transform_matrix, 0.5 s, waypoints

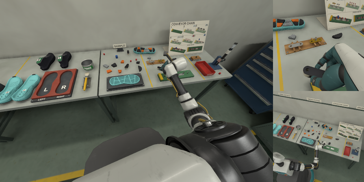R 566 -442 89, 42 31 -85, 63 -77 3, 9, tips 15 28 124, 15 60 126, 7 45 64, -10 42 56, -22 42 51. Base. Camera 83 -31 601, 53 -21 -82, -35 -94 1
matrix: 0.650 0.632 0.421 0.566 0.553 -0.774 0.308 -0.442 0.521 0.032 -0.853 0.089; gripper: 0.009; thumb: 0.015 0.028 0.124; index: 0.015 0.060 0.126; middle: 0.007 0.045 0.064; ring: -0.010 0.042 0.056; little: -0.022 0.042 0.051
base: 0.000 0.000 0.000

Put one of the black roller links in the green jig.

matrix: 0.274 0.941 0.201 0.532 0.806 -0.338 0.486 -0.482 0.525 0.029 -0.851 0.099; gripper: 0.000; thumb: 0.016 0.039 0.122; index: 0.017 0.050 0.123; middle: 0.007 0.045 0.063
